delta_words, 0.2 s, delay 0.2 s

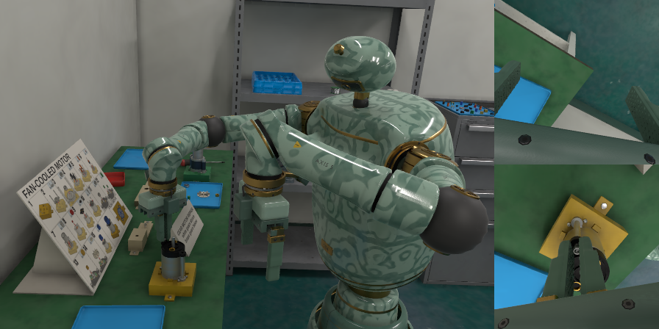R -183 548 992, 0 100 1, 70 -1 71, 8. L 40 402 675, 0 100 0, 34 0 -94, 110. Base. Camera 672, 2 33 94, 100 -5 0

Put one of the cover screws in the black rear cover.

R down 4 close 3 B500500500
